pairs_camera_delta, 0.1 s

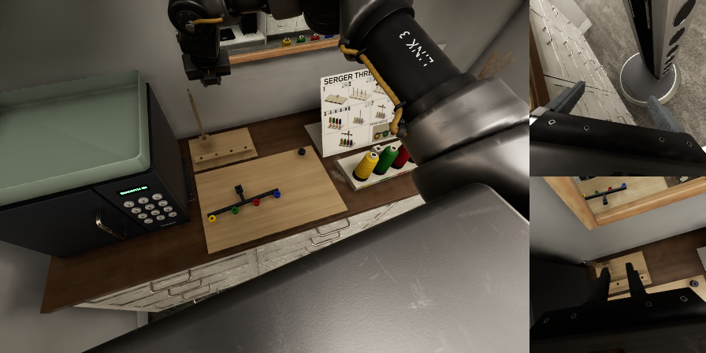R -159 -284 661, -13 1 99, 97 -20 13, 29. L -214 450 555, 64 26 72, -39 92 1, 110. Base. Head -22 57. Camera 1620, 0 -54 -84

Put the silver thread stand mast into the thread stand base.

R: position x=-50 y=-12 z=+9 rotation rx=+4.2 ry=-2.3 rz=-1.1 | L: position x=+0 y=+0 z=+0 | base forward=+0 left=+0 turn_left=+0.0 | head pan=+0.1 tilt=+0.0
